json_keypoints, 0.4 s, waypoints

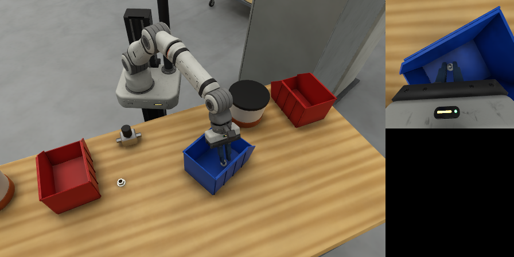R 657 446 71, 37 17 -91, 42 -91 0, 14. Camera 1141 354 859, -61 -3 -79, -5 100 0
{"arm": {"points": [612.5, 425.2, 180.9, 649.8, 461.2, 71.4, 664.0, 430.3, 71.4]}}

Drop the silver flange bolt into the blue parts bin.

{"arm": {"points": [611.6, 425.1, 181.8, 645.9, 470.2, 72.6, 667.8, 420.9, 72.5]}}
